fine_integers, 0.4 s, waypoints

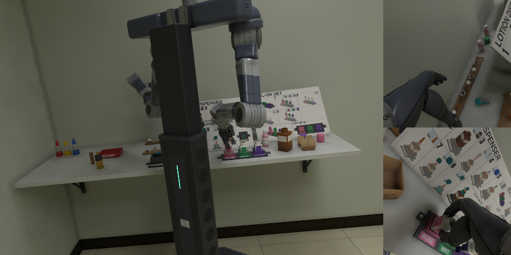R 257 20 64, 14 -18 -97, 83 56 1, 31, tips 15 23 124, 24 68 126, 7 69 125, -10 42 56, -22 41 51. L 301 542 227, 0 0 -100, -100 0 0, 96, tips 15 12 123, 21 -106 124, 4 -106 125, -13 -107 122, -28 -104 102. Base. Camera -987 -716 532, 77 59 -24, 58 -80 -12
25692,1967,6386,13733,25846,-1428,3070,1520,2274,12423,2389,6830,12560,656,6856,12533,-1030,4188,5613,-2161,4106,5119,30077,54160,22668,-22202,22202,-54,9600,1503,1199,12308,2111,-10566,12423,400,-10620,12530,-1255,-10691,12154,-2815,-10437,10222,0,0,0

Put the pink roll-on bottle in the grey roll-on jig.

25751,1966,4710,13734,25832,-1411,1606,1680,4204,11945,2263,5847,12310,606,5964,12219,-1052,4209,5569,-2083,4025,5206,30135,54106,22710,-22200,22201,-49,9600,1503,1199,12308,2111,-10566,12423,400,-10620,12530,-1255,-10691,12154,-2815,-10437,10222,5,-3,0
